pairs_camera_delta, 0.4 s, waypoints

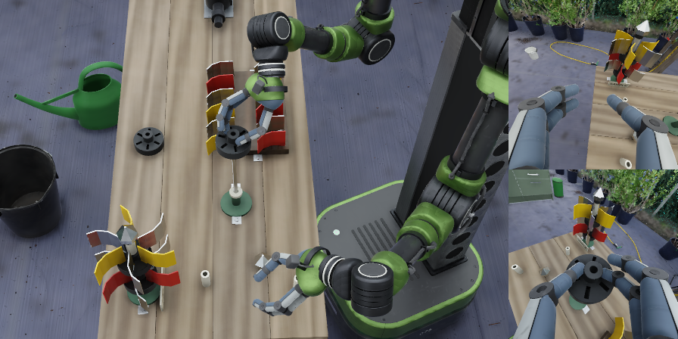R -44 -81 1575, -59 80 12, -79 -60 8, 26, tips 0 -21 148, 12 29 147, -12 17 148. L 16 232 1383, -82 37 43, -7 -82 57, 40, tips 0 29 145, 12 -28 147, -12 -28 147. Base. Camera 1543, -1 -57 -82

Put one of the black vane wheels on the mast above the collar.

R: position x=+1 y=+79 z=+115 grip=-14 thumb thumb_x=+0 thumb_y=+5 thumb_z=-1 index index_x=+0 index_y=+0 index_z=+0 middle middle_x=+0 middle_y=-8 middle_z=-2 | L: position x=+0 y=+0 z=+0 grip=-1 thumb thumb_x=+0 thumb_y=-1 thumb_z=+0 index index_x=+0 index_y=+0 index_z=+0 middle middle_x=+0 middle_y=+1 middle_z=+0 | base forward=+0 left=+0 turn_left=+0.0
